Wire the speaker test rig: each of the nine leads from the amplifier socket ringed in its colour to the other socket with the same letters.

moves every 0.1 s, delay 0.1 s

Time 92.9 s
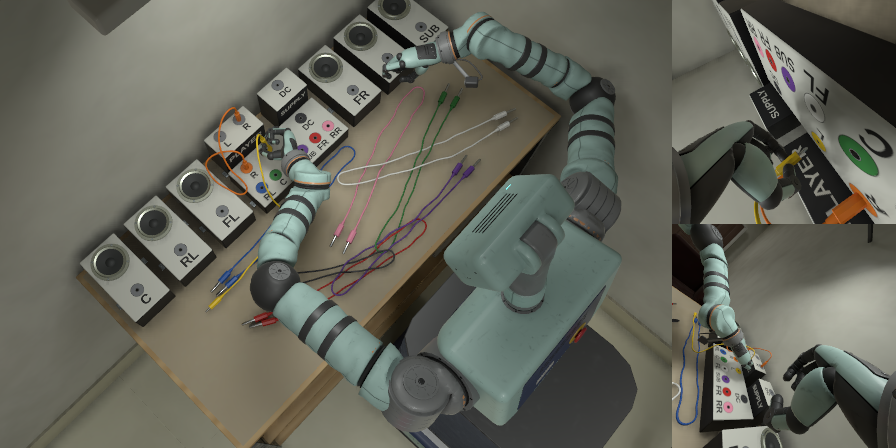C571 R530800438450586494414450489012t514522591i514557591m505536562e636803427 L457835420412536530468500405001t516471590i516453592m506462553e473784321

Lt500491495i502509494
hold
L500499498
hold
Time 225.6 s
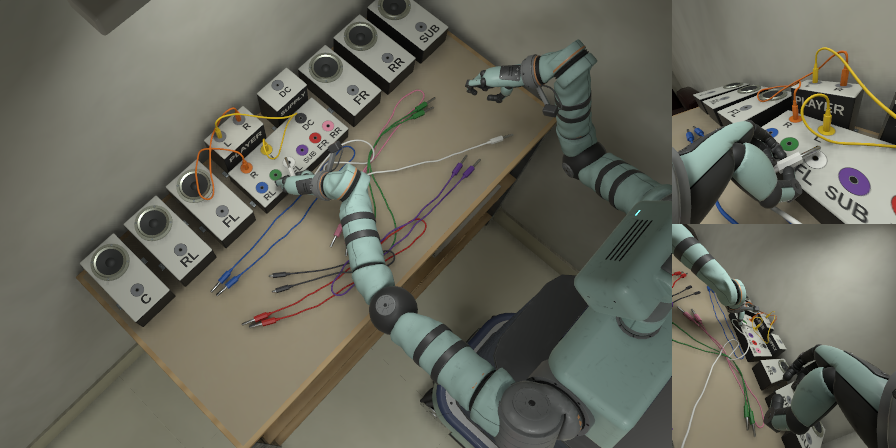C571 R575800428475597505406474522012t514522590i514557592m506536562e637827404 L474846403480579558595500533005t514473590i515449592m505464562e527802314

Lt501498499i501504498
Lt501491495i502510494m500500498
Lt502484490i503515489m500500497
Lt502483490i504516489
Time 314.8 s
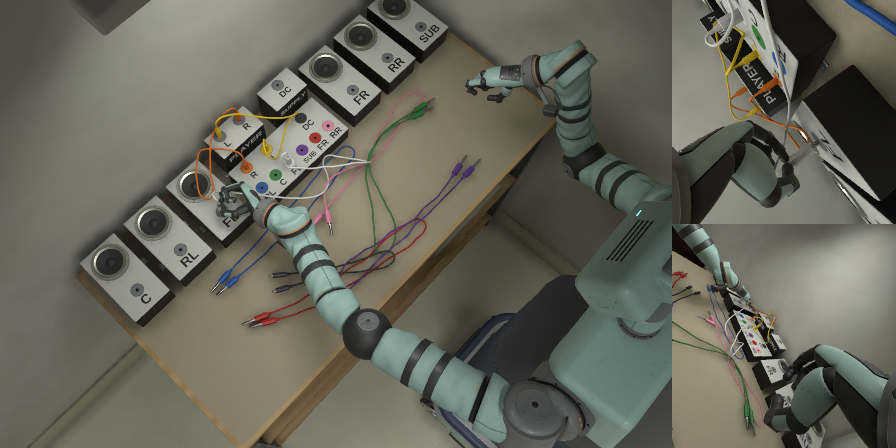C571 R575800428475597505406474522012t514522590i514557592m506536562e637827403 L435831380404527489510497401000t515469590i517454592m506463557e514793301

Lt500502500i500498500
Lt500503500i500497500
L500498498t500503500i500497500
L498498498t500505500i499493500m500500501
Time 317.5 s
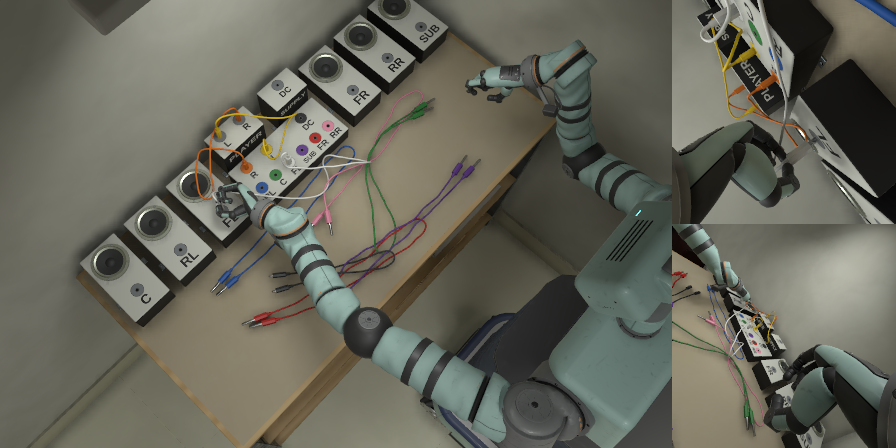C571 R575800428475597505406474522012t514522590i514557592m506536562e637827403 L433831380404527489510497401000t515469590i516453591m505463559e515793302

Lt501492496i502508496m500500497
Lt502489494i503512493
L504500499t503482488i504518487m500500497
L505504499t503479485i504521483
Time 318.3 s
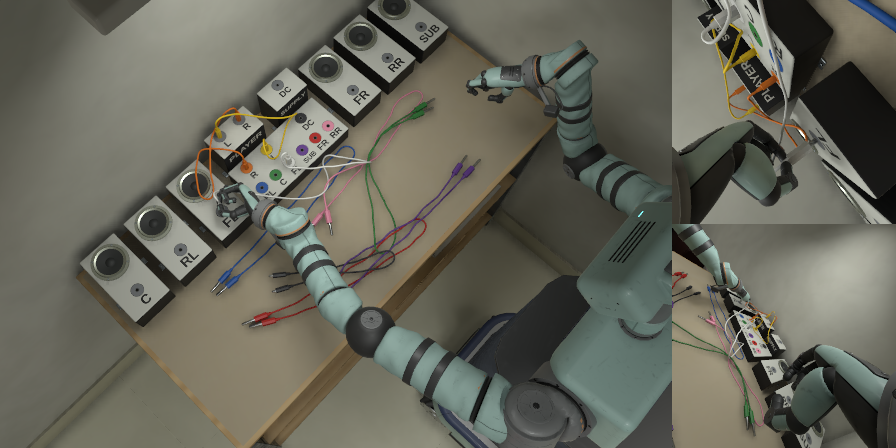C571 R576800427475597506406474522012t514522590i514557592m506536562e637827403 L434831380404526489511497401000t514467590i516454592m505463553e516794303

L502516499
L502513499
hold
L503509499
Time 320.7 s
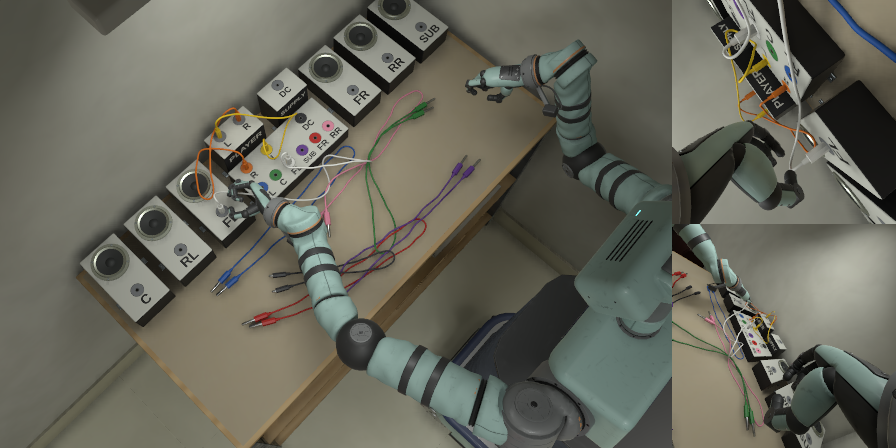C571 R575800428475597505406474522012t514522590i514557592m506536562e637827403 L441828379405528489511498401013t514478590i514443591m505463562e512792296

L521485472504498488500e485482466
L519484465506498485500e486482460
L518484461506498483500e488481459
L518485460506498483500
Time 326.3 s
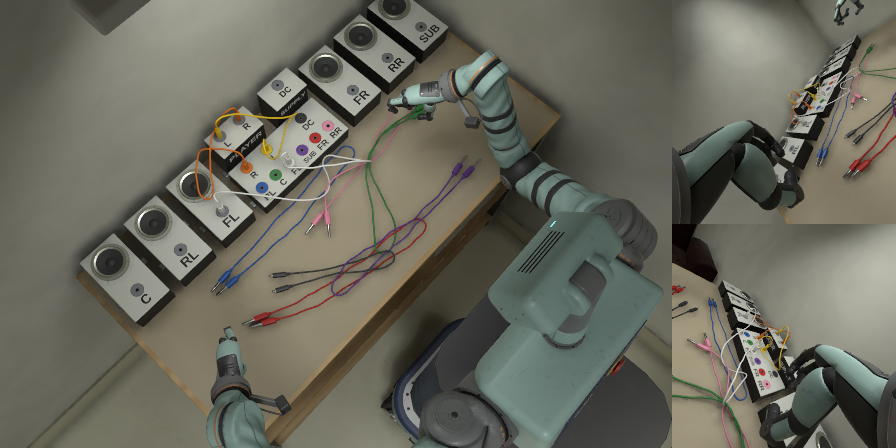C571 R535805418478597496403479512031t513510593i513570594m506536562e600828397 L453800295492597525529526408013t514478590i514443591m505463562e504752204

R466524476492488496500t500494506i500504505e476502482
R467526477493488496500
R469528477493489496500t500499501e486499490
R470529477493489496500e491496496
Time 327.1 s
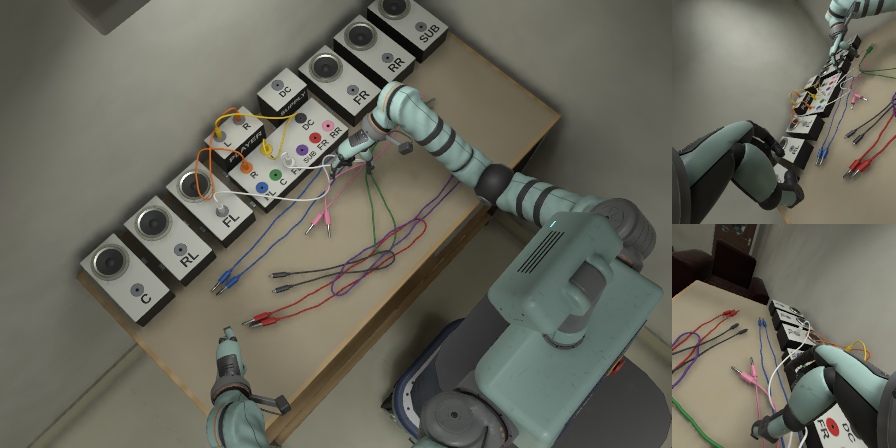C571 R506830396500595469402494481048t513497604i513581605m506537562e586825388 L453800295492596525529526408013t514478590i514443591m505463562e504752204

R476525483495492496500e483479502
R479521485496494496500e481478499
R484515490497496497500e482482496
R491509494498497499500e486487495
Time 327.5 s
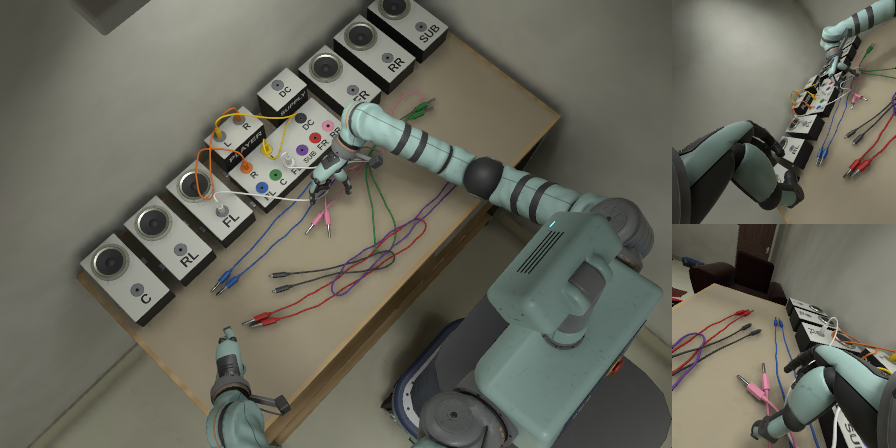C571 R495842388512592463405499469048t513497604i513581605m506537562e578817389 L453800295492597525529526408013t514478590i514443591m505463562e504752204

R497503497
hold
hold
hold
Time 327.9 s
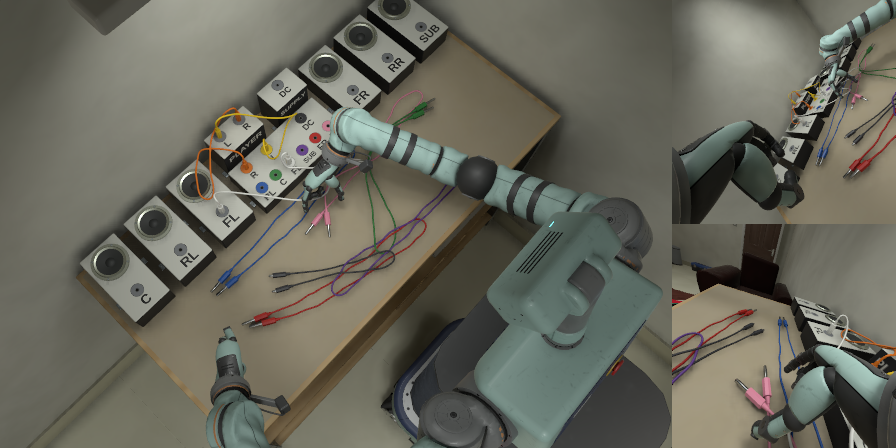C571 R492845386514591461406500466048t513497604i513581605m506536562e575814387 L453800295492596525529526408013t514478590i514443591m505463562e504752204

hold
R505499496501503498500
R509500492502507495500
R514501489502511493500
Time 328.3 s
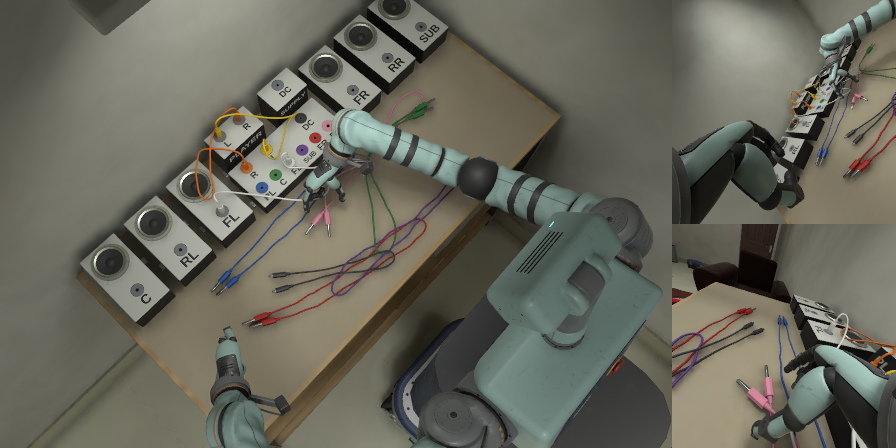C571 R493845385515591462405503469048t513497604i513581605m506537562e576815387 L453800295492597525529526408013t514478590i514443591m505463562e504752204

R516502487502514492500
R516504487501513492500
R513505488501510493500
R508508493500506495500
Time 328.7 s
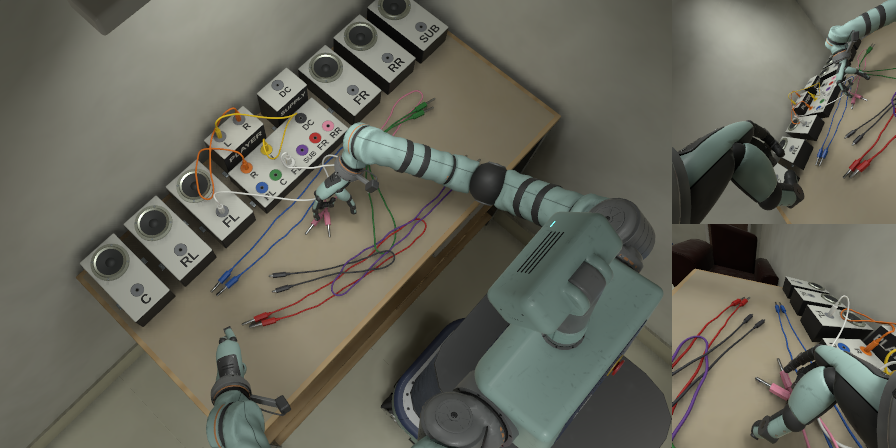C571 R499847379518591462402514488048t513497604i513581605m506537562e583823388 L453800295492596525529526408013t514478590i514443591m505463562e504752204

R503510499500503498500
R498509502
R494505504
R491501507
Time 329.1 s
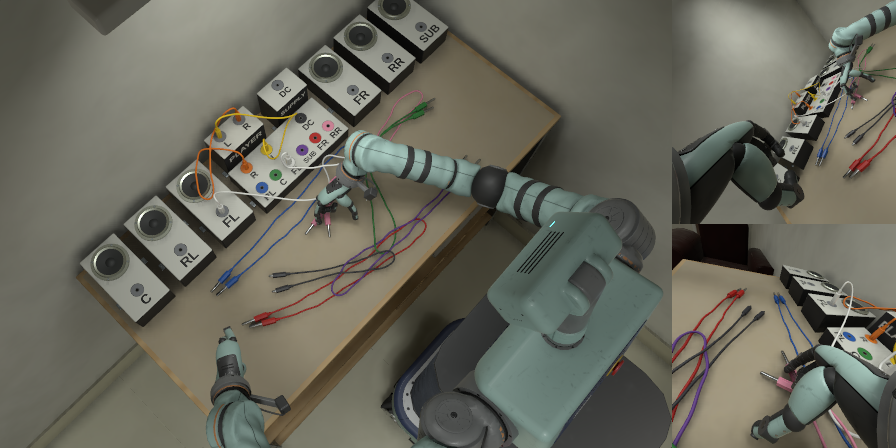C571 R499851379519590461402518493048t513497604i513580605m506537562e584825387 L453800295492597525529526408013t514478590i514443591m505463562e504752204

R489499508
R490498507e488484503
R493498506500500500500e492486504
R497498504e495492502
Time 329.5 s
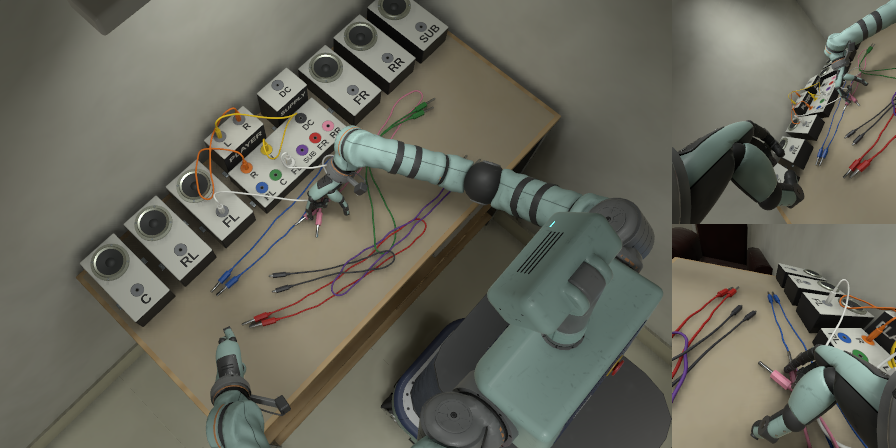C571 R494852382519590461402518492048t513497604i513580605m506536562e580820387 L453800295492596525529526408013t514478590i514443591m505463562e504752204

hold
hold
hold
hold
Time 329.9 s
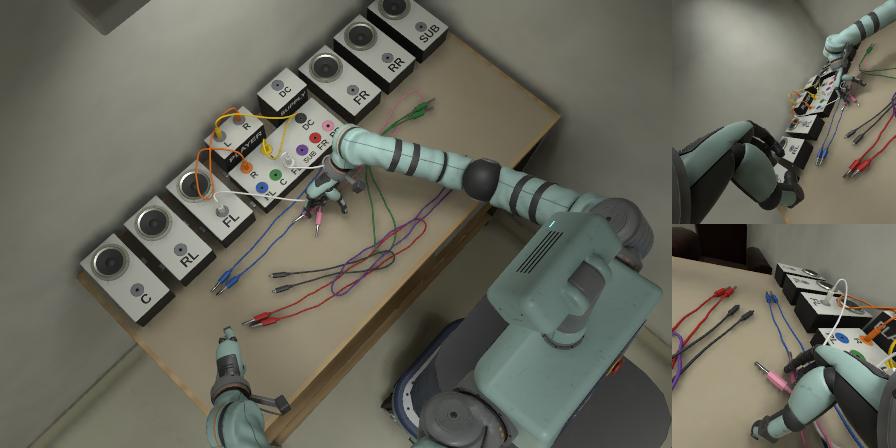C571 R494852383519590461402518492048t513497604i513580605m506537562e579819388 L453800295492597525529526408013t514478590i514443591m505463562e504752204

hold
R503499498500504500500
R505498497500508501500
R509498496500510501500
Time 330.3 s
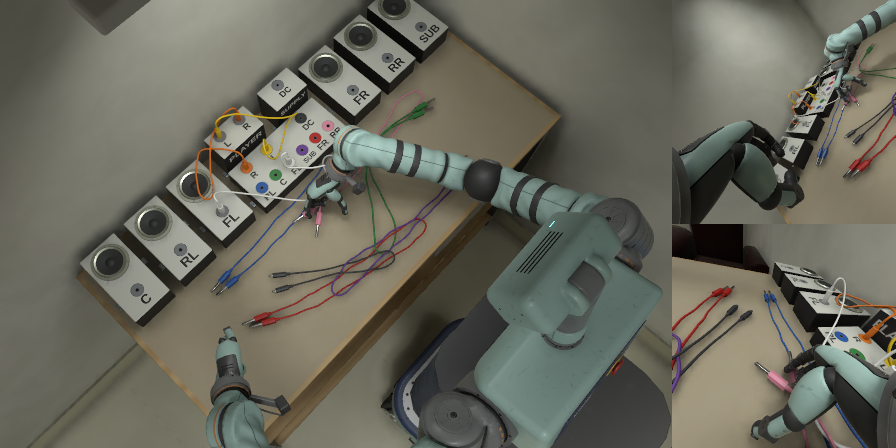C571 R494852382518590460402518496048t513497604i513580605m506537562e580819388 L453800295492596525529526408013t514478590i514443591m505463562e504752204

R512498495499510500500
R514498496499506500500
R515498498500502500500
R516499499
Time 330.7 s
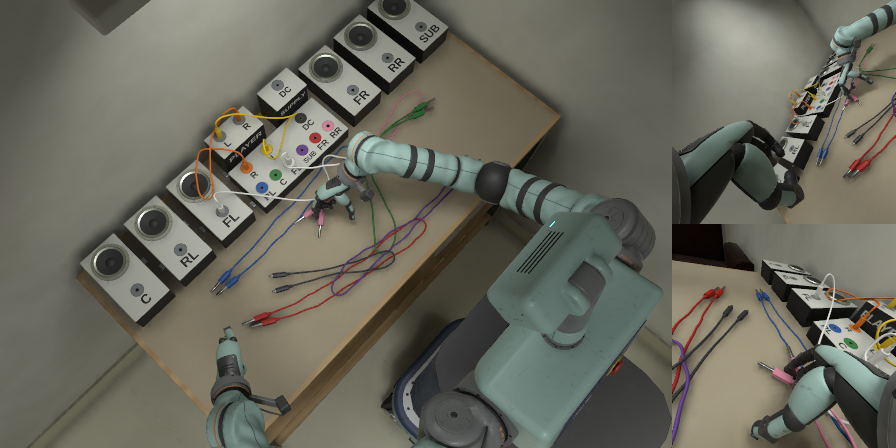C571 R499851380512590458402517508048t513497604i513581605m506536562e587825390 L453800295492596525529526408013t514478590i514443591m505463562e504752204

R516499499
R513498499
R510499499
hold
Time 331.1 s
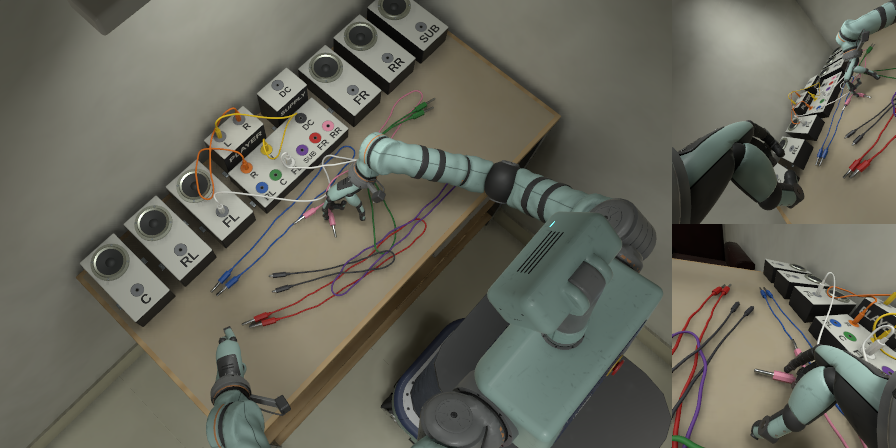C571 R504851380512590458402517508048t513497604i513581605m506536562e592828391 L453800295492596525529526408013t514478590i514443591m505463562e504752204

hold
hold
hold
R502498500
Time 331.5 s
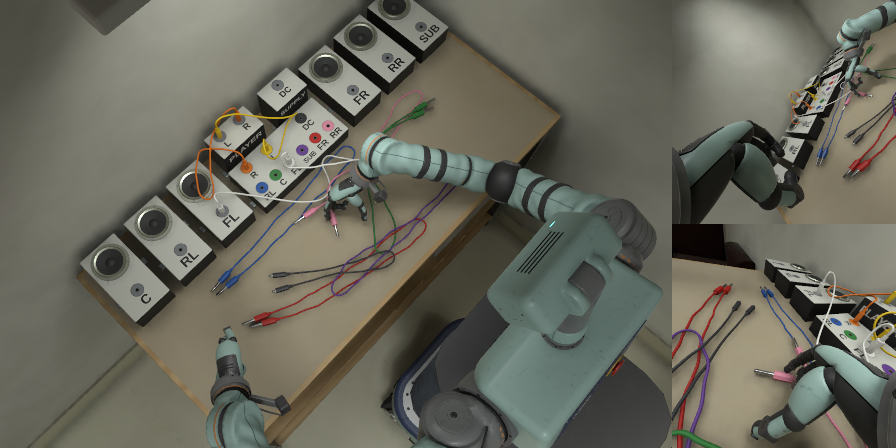C571 R505852380513590458402517508049t513497604i513581605m506537562e593829391 L453800295492596525529526408013t514478590i514443591m505463562e504752204

hold
hold
hold
R501499500t500504496i500495493
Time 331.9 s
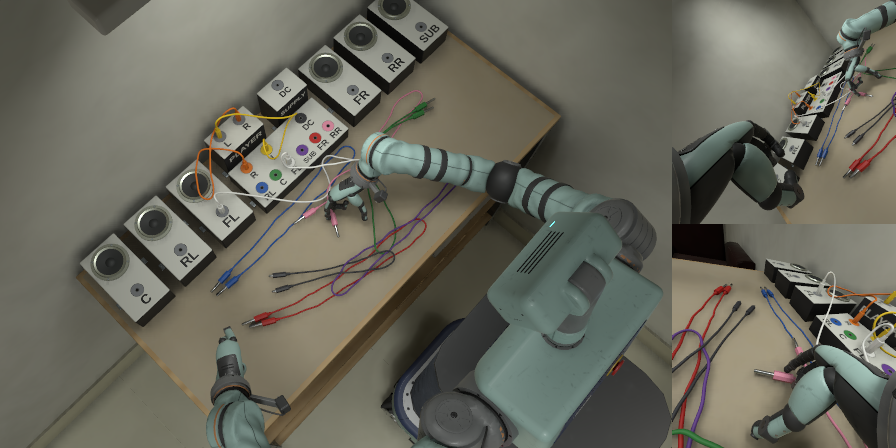C571 R505851380513590458402517508049t513497604i513581605m506536562e593829391 L453800295492596525529526408013t514478590i514443591m505463562e504752204

R500499500500499501500t500509491i500489487
R499499500500498502500t500512487i500489487
R499499500500498502500t500511489i500494494
R500500500500497501500t500510494i500507506
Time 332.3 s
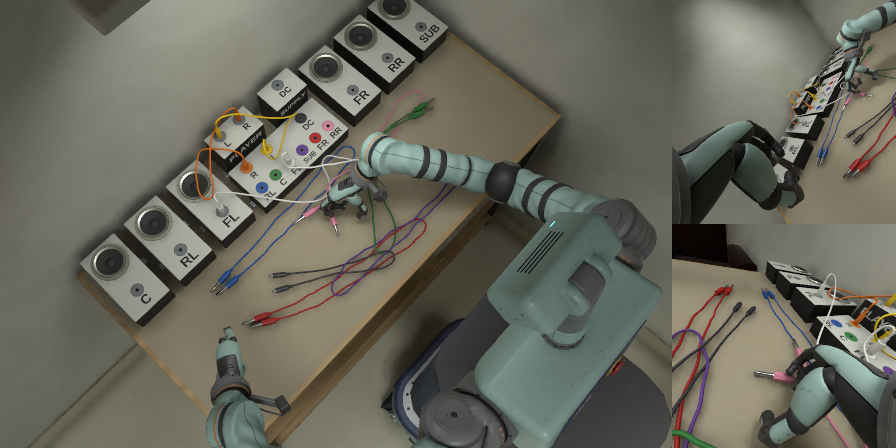C571 R504852380512590458401516506032t513508595i513569593m506537562e593829391 L453800295492596525529526408013t514478590i514443591m505463562e504752204

R500500500500497501500t501510497i500508507
R499499500500497502500t500506500i500501501
R499499500500497502500t500501499i501491494m500500499
R499499500500497501500t500499500i500496494m499500500
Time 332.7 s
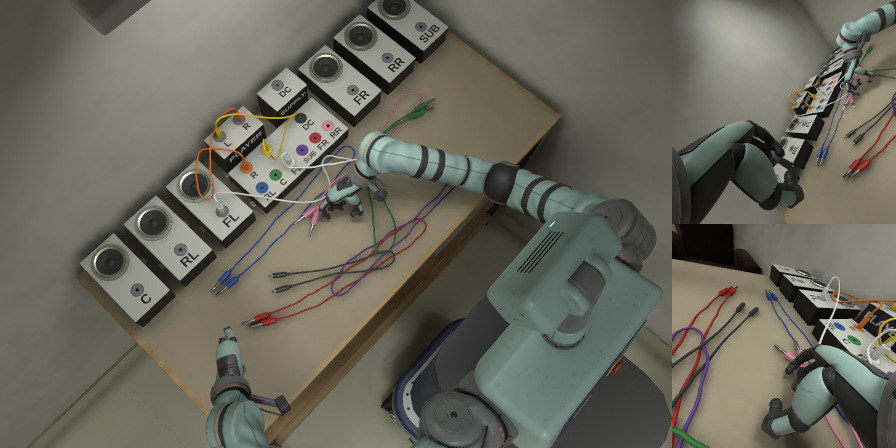C571 R504852380512590459401514501025t514518591i513573598m506537562e592829391 L453800295492596525529526408013t514478590i514443591m505463562e504752204

R499500500500497501500t500499500i500494495
R500500500500497502500i501492498m500500501
R500499500500497502500t500501500i501490499
R499499500500497502500i501495500
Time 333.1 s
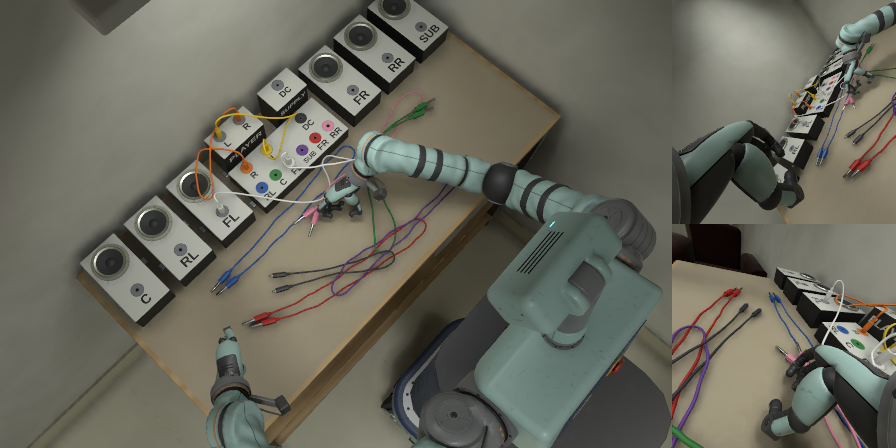C571 R503853380512591460401512496021t514517591i513564592m505536562e591828390 L453800295492597525529526408013t514478590i514443591m505463562e504752204

R499499500500498502500i500495500
R499500500500498501500t500501500i500497500
R499500500500496501500t500502500
R498501500500494503500t501504500
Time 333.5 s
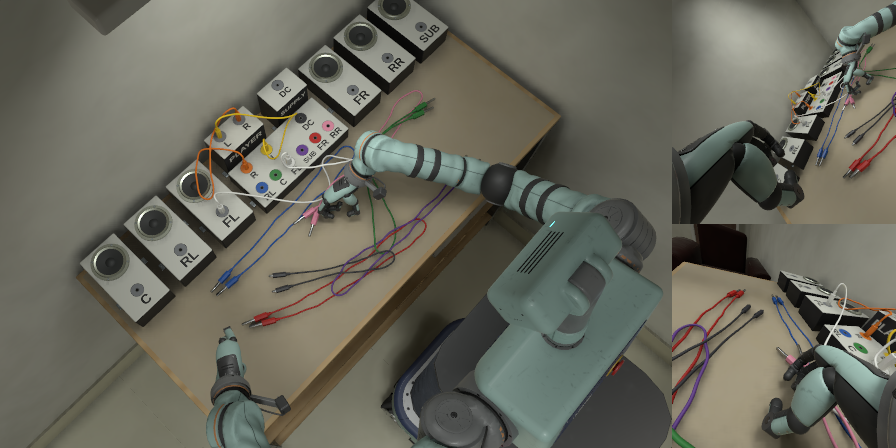C571 R502853380512591460401510492016t513518590i514558592m505537562e590828390 L453800295492596525529526408013t514478590i514443591m505463562e504752204

R496502501499492505500t500501499i500497499
R494504501499489506500t501505499i501494498m500500498
R493505500499488506500t500501500i500499500m499500500
R495504500499492504500t500503499i500498499m500500499
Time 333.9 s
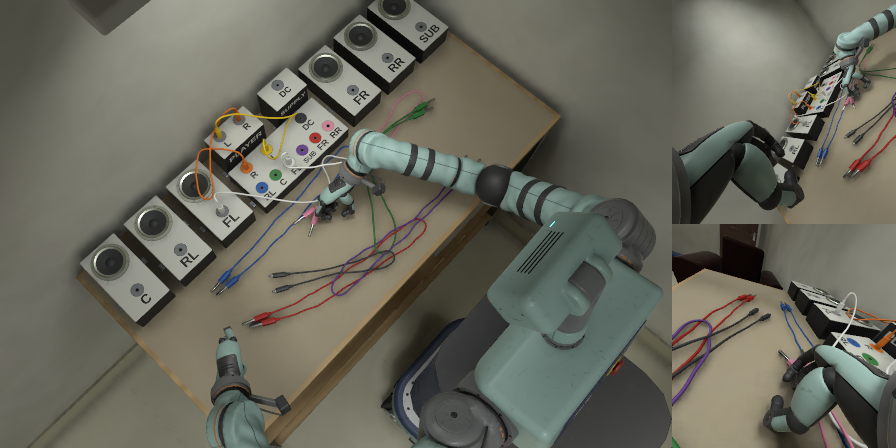C571 R499856381511591461402502478011t514521590i515554591m505537562e587827389 L453800295492597525529526408013t514478590i514443591m505463562e504752204

R499503500500496502500t500500501i499503501m500500501
hold
R501499500
Ri500501500
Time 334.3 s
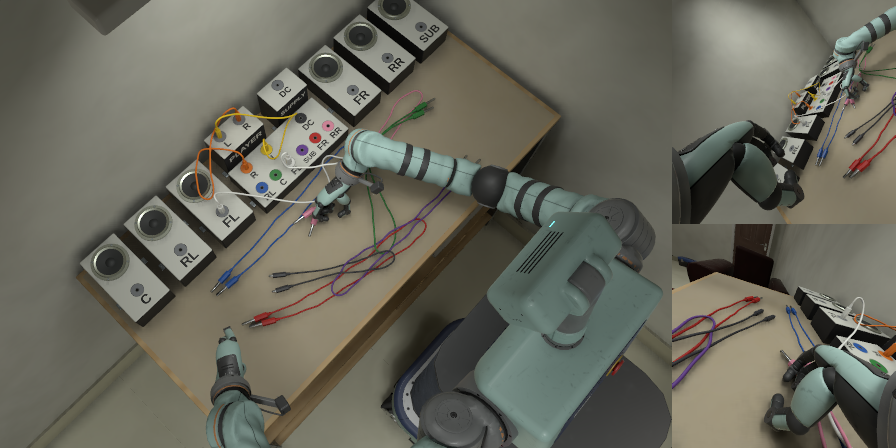C571 R498857381511591461404500472011t514522591i514556591m505536562e585826387 L453800295492596525529526408013t514478590i514443591m505463562e504752204

hold
hold
Rt500504500i500496500
Rt500505500i500495500
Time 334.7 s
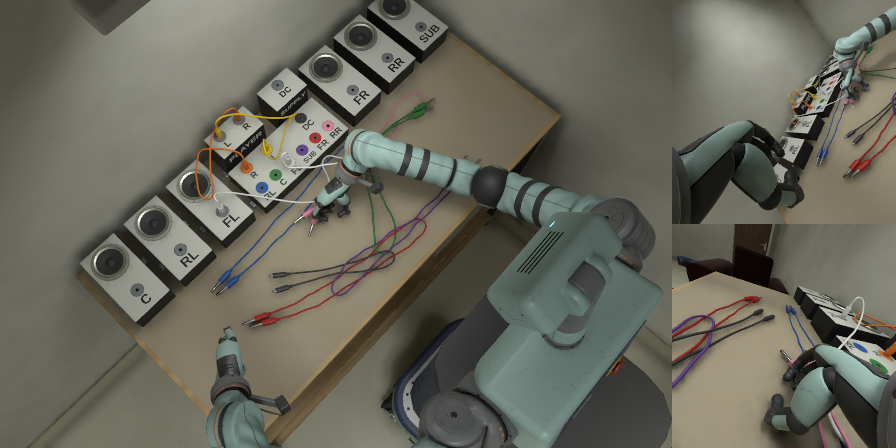C571 R498857381511591461404500472011t514522591i514556591m505536562e585826387 L453800295492596525529526408013t514478590i514443591m505463562e504752204

hold
Ri501495500
Ri501495500
Rt501501500i501495500
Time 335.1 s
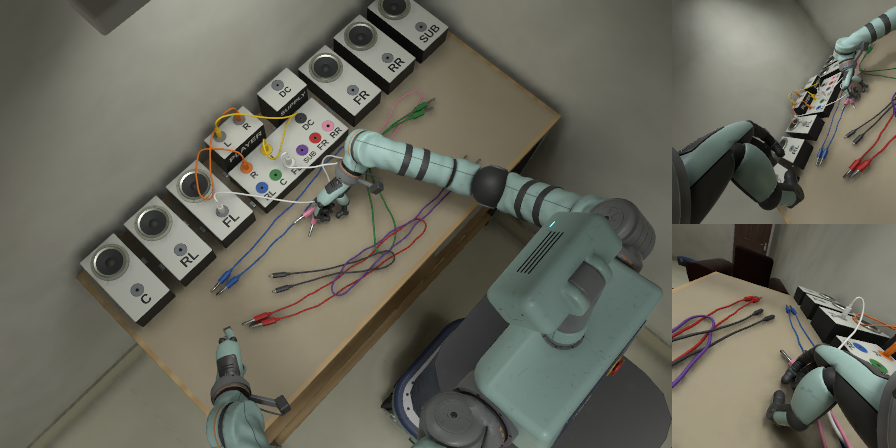C571 R498857381511591461404500473004t514527591i515551592m505536562e585826387 L453800295492596525529526408013t514478590i514443591m505463562e504752204

Rt500502500i500495500
Rt500503500i500495500
Rt500504500i500495500
Rt500504500
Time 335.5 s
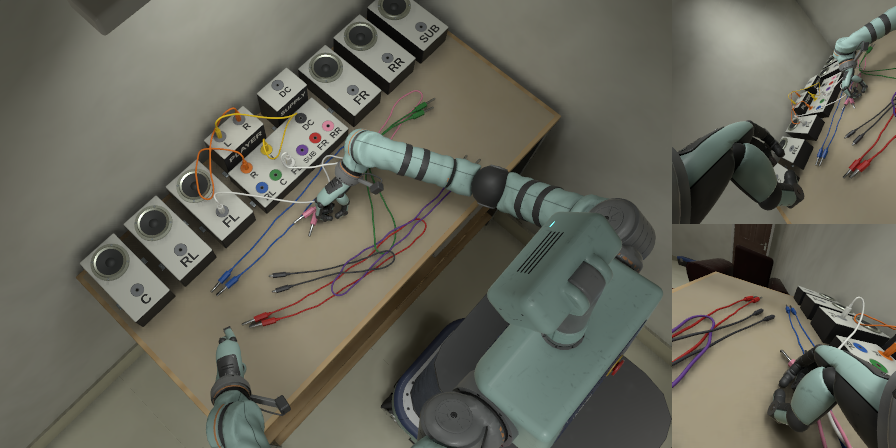C571 R498857381511591461404500473000t514529591i516545592m505536562e585826387 L453800295492596525529526408013t514478590i514443591m505463562e504752204

Rt500505500
Rt500504500
Rt500505499
Rt501502498i501497498
Rt501502498m500500498
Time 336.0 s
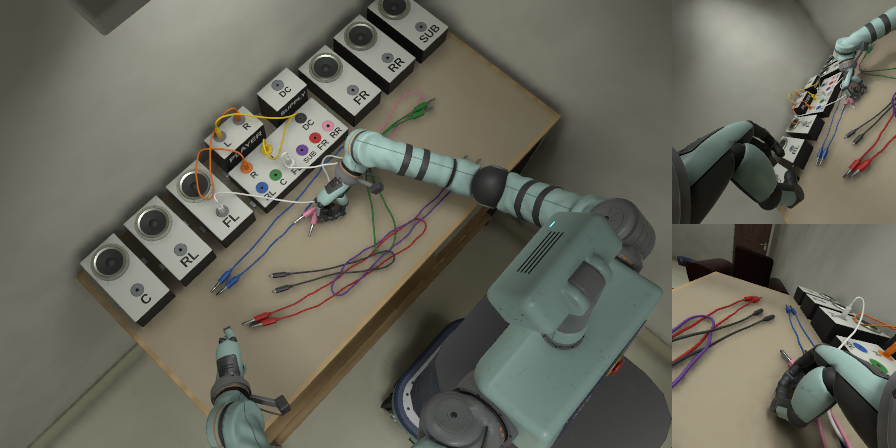C571 R498857381511591461404500473000t514534591i516543592m505536562e585826387 L453800295492596525529526408013t514478590i514443591m505463562e504752204

Rm500500497
hold
Rm500500497
Rt500502499
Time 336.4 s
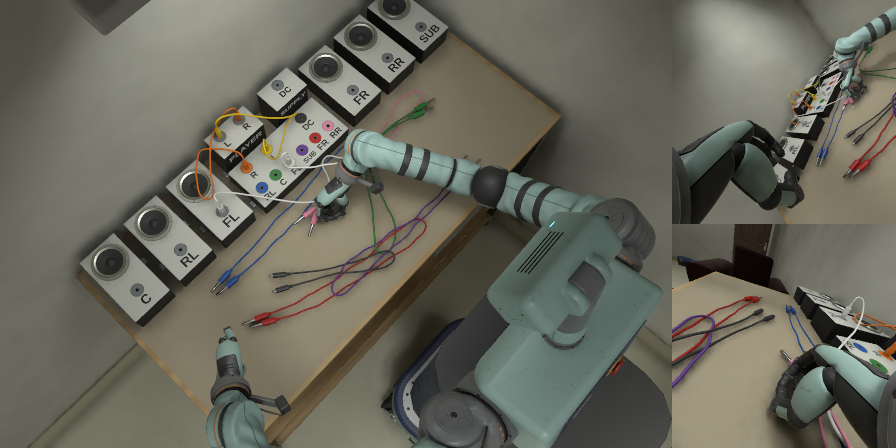C571 R498857381511591461404500473000t515534590i517542592m505536560e585826387 L453800295492596525529526408013t514478590i514443591m505463562e504752204

R502498500
hold
hold
R501492500t500501499i500498499
R501486500t500498499i499503499m500500501
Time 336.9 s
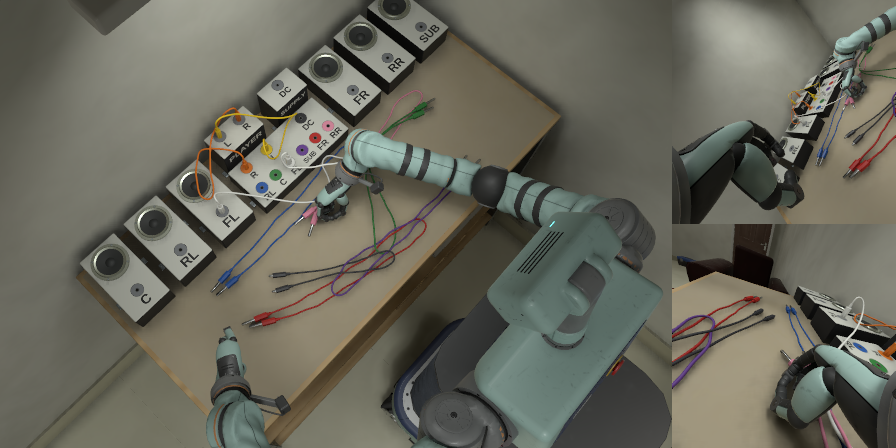C571 R498857381511591461404500472000t515533590i517542592m505536558e585826387 L453800295492596525529526408013t514478590i514443591m505463562e504752204

R502484500t500493500i499509500m500500503
R502486500t500491500i498512500m500500504
R501491500m500500504
Rm500500502
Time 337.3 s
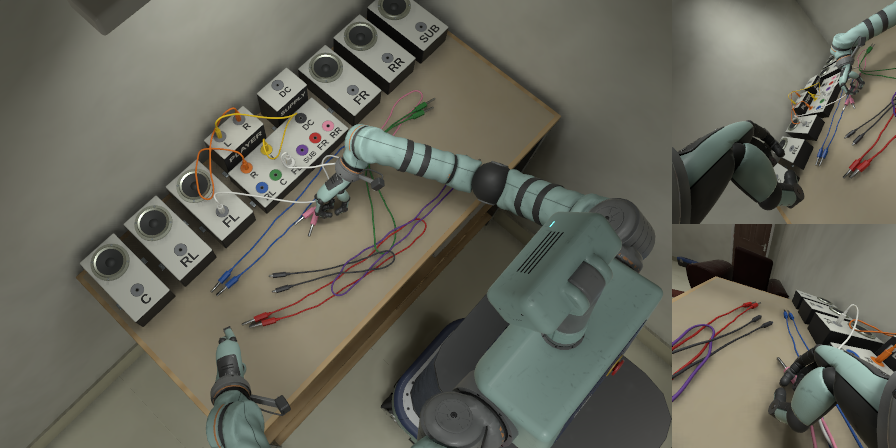C571 R498852381511591461404500473002t515528590i515549591m505536560e585824389 L453800295492596525529526408013t514478590i514443591m505463562e504752204

hold
Ri500501500
Rt500497500i500503500
R501497500500503500500t499491500i499508500
R499496501500506500500t497487501i498513500
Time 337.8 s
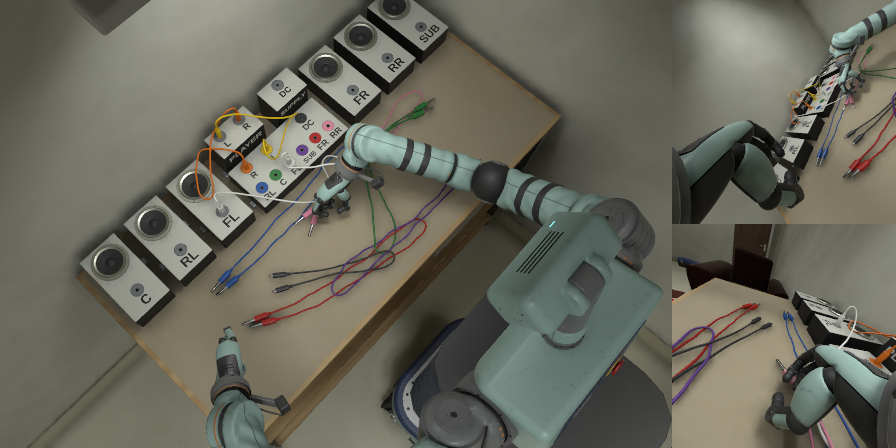C571 R498851381511591461404500473009t514524590i515555591m505536562e585824389 L453800295492597525529526408013t514478590i514443591m505463562e504752204

R497495503500509500500t498484505i498517505
R495493505500513500500t499484510i499518512
R494492506500516500500t500485512i500513512
R494492506500517500500
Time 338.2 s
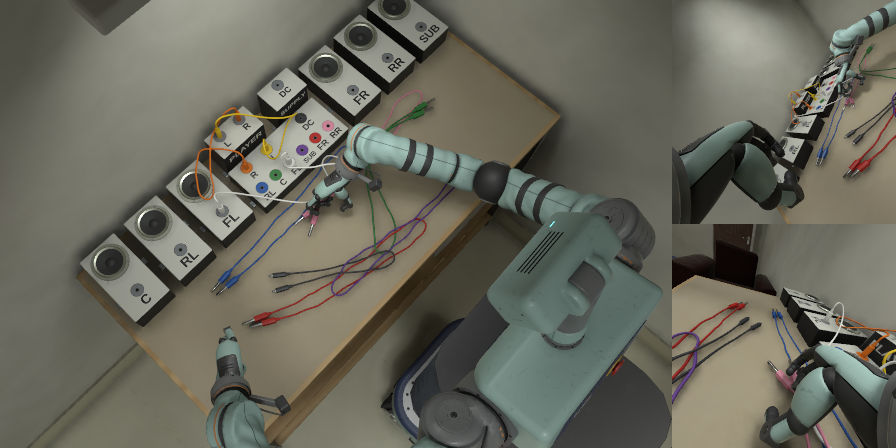C571 R496849382506591460401500486035t512507595i512574597m505536562e586825390 L453800295492596525529526408013t514478590i514443591m505463562e504752204

R494492505500517500500i500502502
R494492505500517501500
R494492505500516501500
R494493504500515500500
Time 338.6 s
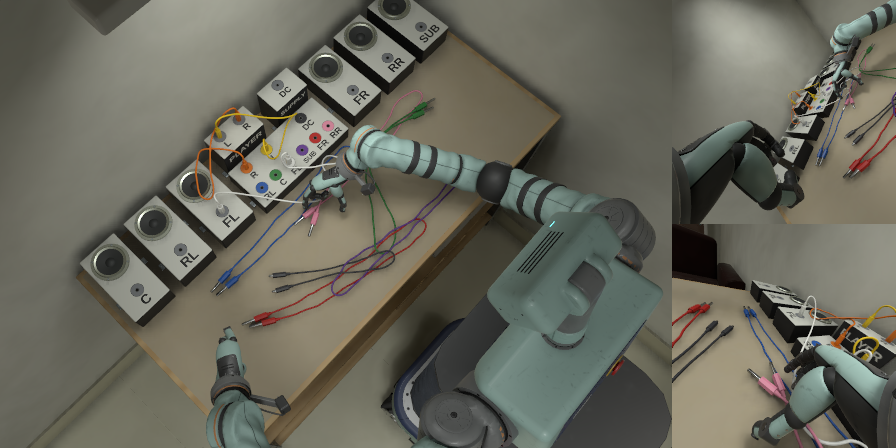C571 R492846385495591459401500513048t512497604i512581604m505536562e588826390 L453800295492596525529526408013t514478590i514443591m505463562e504752204

R496494503500511500500
R498496502500507500500
R500498501
R501498500
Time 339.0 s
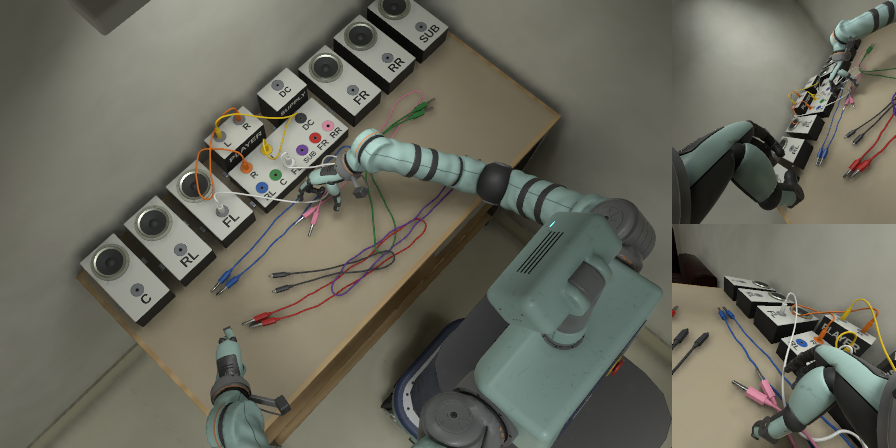C571 R489845386488591461404500530049t512497604i512581604m505536562e587826389 L453800295492596525529526408013t514478590i514443591m505463562e504752204

hold
hold
hold
R503497493499500497500
R505495486498499494500
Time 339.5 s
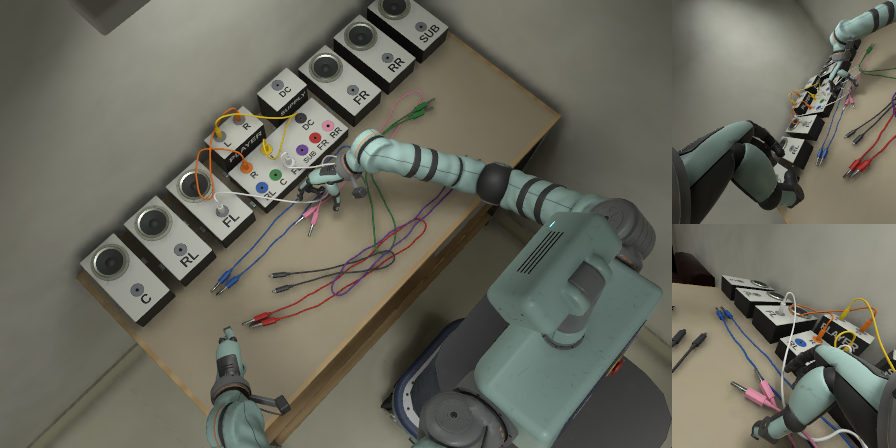C571 R489844386489591461405501530049t512497604i512581604m505536562e587826389 L453800295492597525529526408013t514478590i514443591m505463562e504752204

R506494479498497491500
R506496477497497490500e488494493
R505504483498498492500
R504512491499499496500
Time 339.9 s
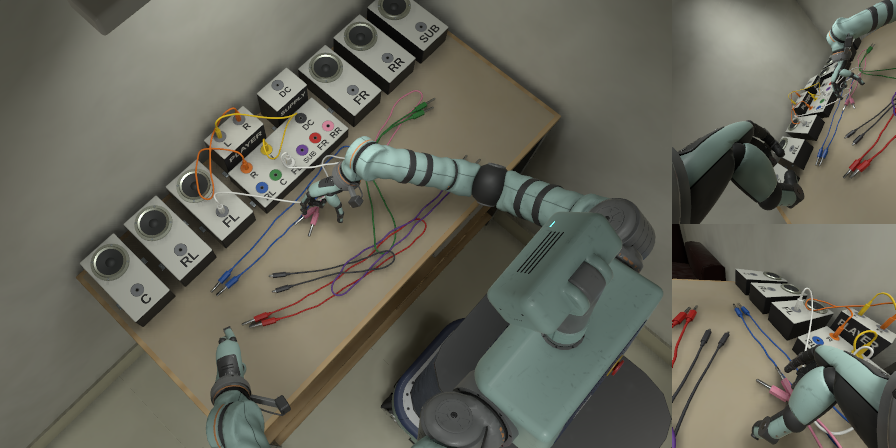C571 R492844377502590457405515527049t512497604i512581604m505536562e584824388 L453800295492596525529526408013t514478590i514443591m505463562e504752204

R503515497
R502513500
R505509501
R509505501
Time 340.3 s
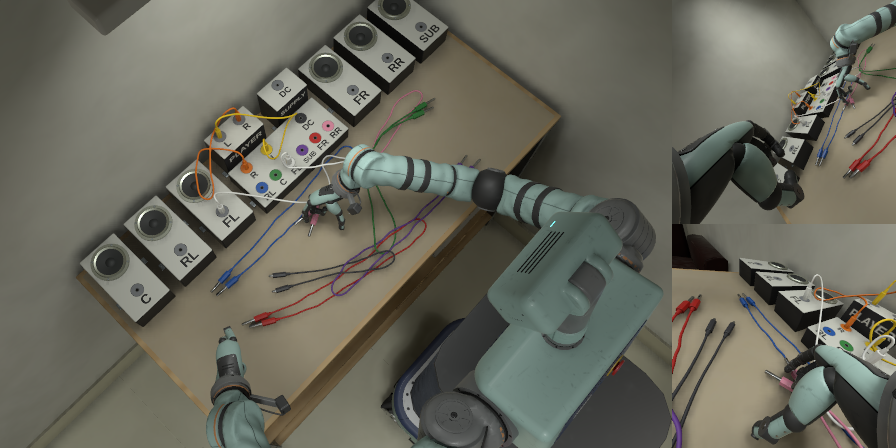C571 R493850376504590457405517526049t512497604i512581604m505536562e584826386 L453800295492597525529526408013t514478590i514443591m505463562e504752204

R513502502
R516499503
R517499503
R516497502
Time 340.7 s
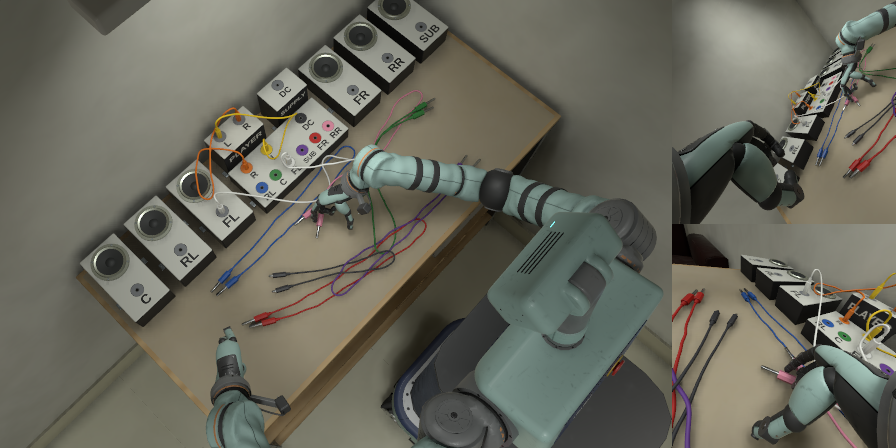C571 R498851377504590457405517526049t512497604i512581604m505536562e589829387 L453800295492596525529526408013t514478590i514443591m505463562e504752204

R513492502
R509487502
R505485501
R502485500
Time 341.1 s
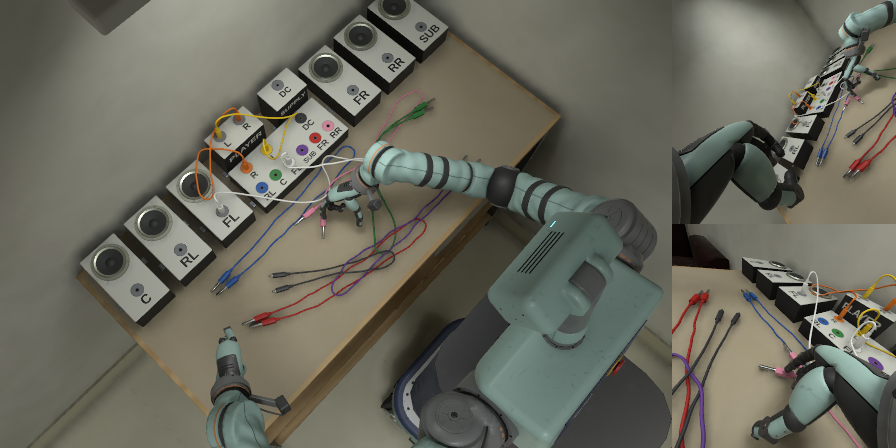C571 R503848378504590457405517526049t512497604i512581604m505536562e593830389 L453800295492596525529526408013t514478590i514443591m505463562e504752204

R501490500
hold
hold
R502499499
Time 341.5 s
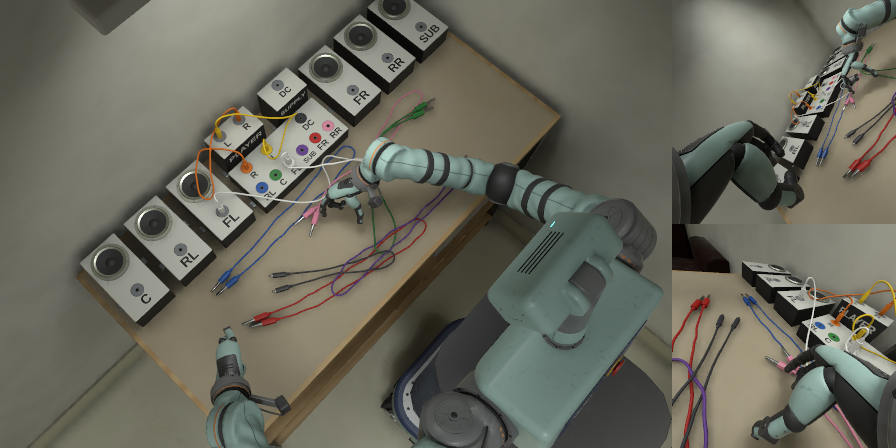C571 R503845378504590457405517526049t512497604i512581604m505536562e592829390 L453800295492596525529526408013t514478590i514443591m505463562e504752204

hold
R501498500t500502498i500497497
R500498501500498501500t500506494i500491490
R498498502501495502500t500512487i500488487
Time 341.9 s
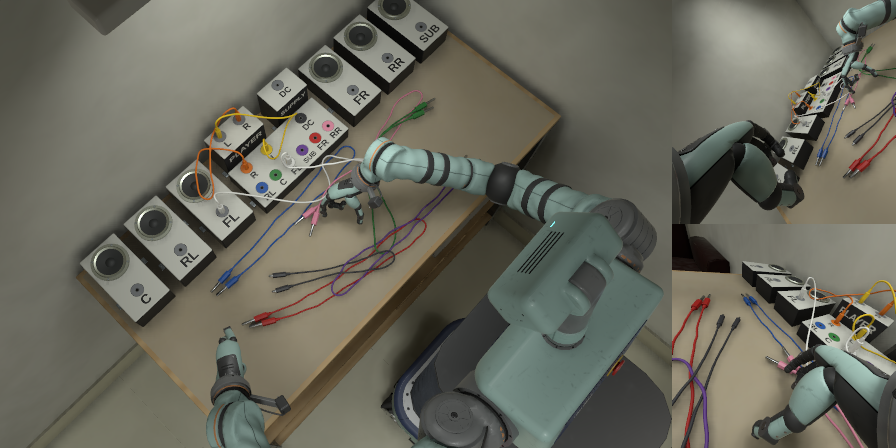C571 R503845377504590457405517526046t513499603i512579603m505536562e592829390 L453800295492596525529526408013t514478590i514443591m505463562e504752204

R496498504501492504500t501511488i501490490
R494498506501489505500t500510492i501490495
R492497508501486506500t501509497i502490499
R492497508500485506500t501511499i501495500
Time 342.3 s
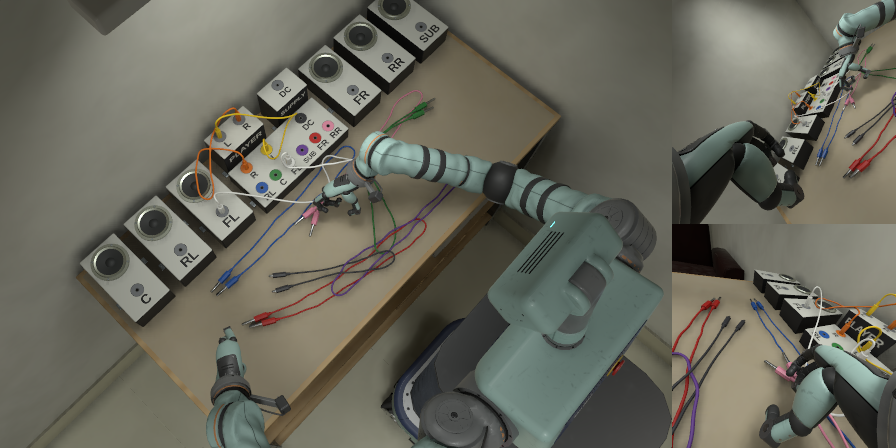C571 R500845380505591459401511512026t513512591i513565591m505536562e591828391 L453800295492596525529526408013t514478590i514443591m505463562e504752204

R493498507500487506500i500495500
R493498507500488506500t500501500i500496500
R495497505500491505500
R498498503500494503500t500499500
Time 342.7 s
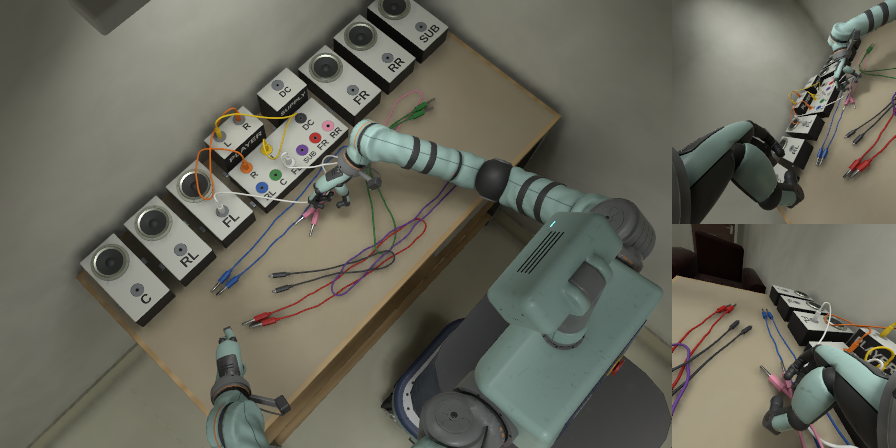C571 R496845383505591459400502492015t514520591i514558592m505536562e587824390 L453800295492597525529526408013t514478590i514443591m505463562e504752204

Rt500503500
R501498500t500500499i500499500
Rt500503499i500496499m500500499
Rt500501500i500499500m500501500
Rt501504499i501496499m500500499
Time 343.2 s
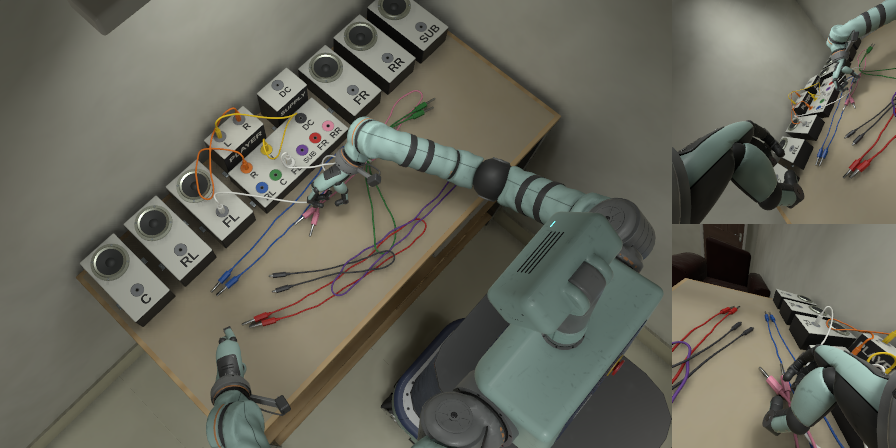C571 R495845383505591460401500488014t514520590i514556591m505536562e585823390 L453800295492596525529526408013t514478590i514443591m505463562e504752204

Rt501501500i500502500m500500501
hold
Rt500499501
hold
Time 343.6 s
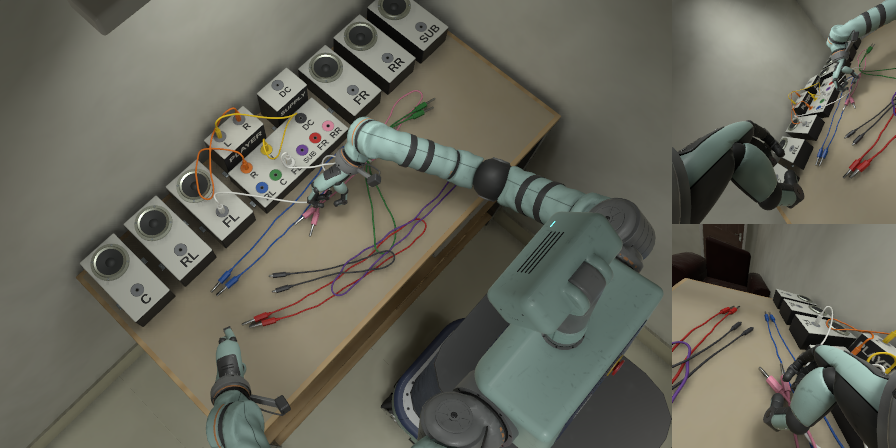C571 R495845383505591460401501488011t515522590i515556591m505536562e585823390 L453800295492596525529526408013t514478590i514443591m505463562e504752204

hold
R498501498503498501500
R494504496506495501500
R490507494509493502500
R487511492512492503500
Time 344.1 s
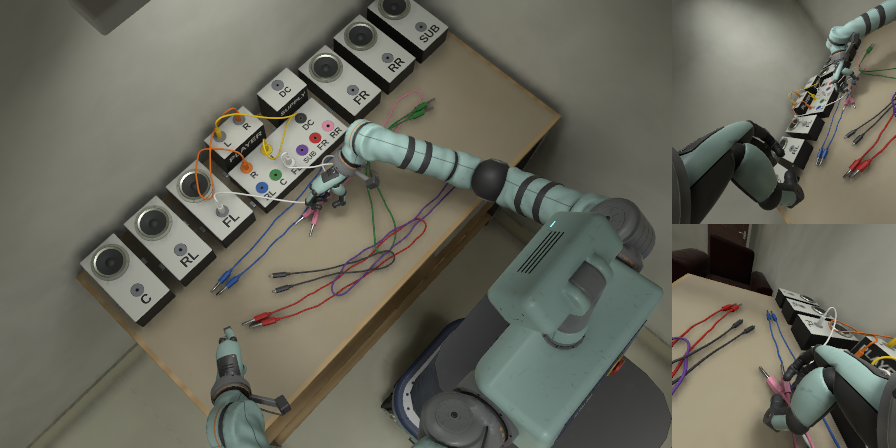C571 R494846383506593464401500485012t515522591i515557591m505536563e584822389 L453800295492597525529526408013t514478590i514443591m505463562e504752204

R488512491512492503500e488493495
R490512493509493503500e491494497
R495513497505496502500
R500513499
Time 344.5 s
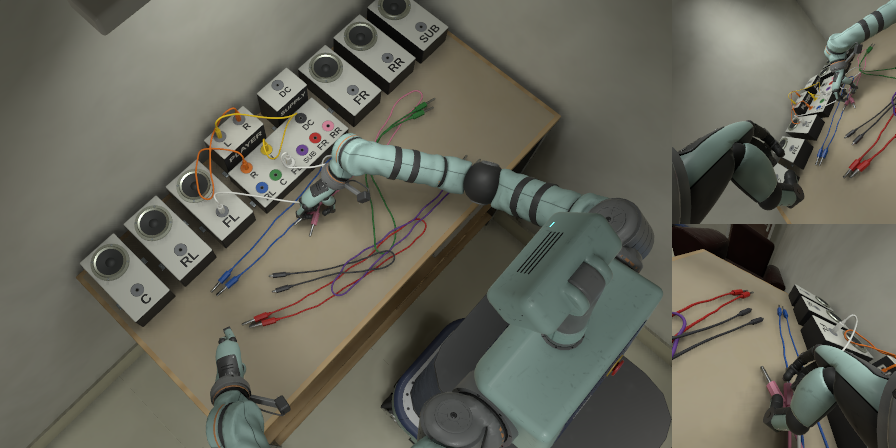C571 R488852380506598480404500473012t515522591i515557591m505536563e579820387 L453800295492597525529526408013t514478590i514443591m505463562e504752204

R503510500500501500500
R504506500499502500500
R507502499498505500500
R510500500497507500500
